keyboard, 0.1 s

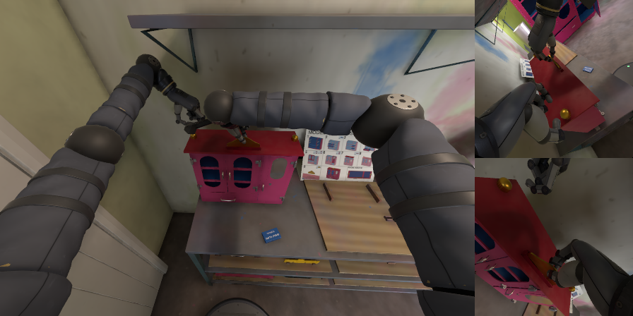R 20 330 455, 41 91 11, -7 -9 99, 0, tips 15 40 124, 23 54 126, 6 53 125, -10 43 55, -22 42 50. L -178 325 535, 0 100 0, -99 0 13, 22, tips 17 -21 106, 17 -73 107, 7 -43 74, -10 -40 66, -22 -39 60. Base. Camera 1565, 0 68 73, 100 0 0

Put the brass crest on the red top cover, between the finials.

R> thumb -1 -5 2 index 0 3 1 middle 1 3 2
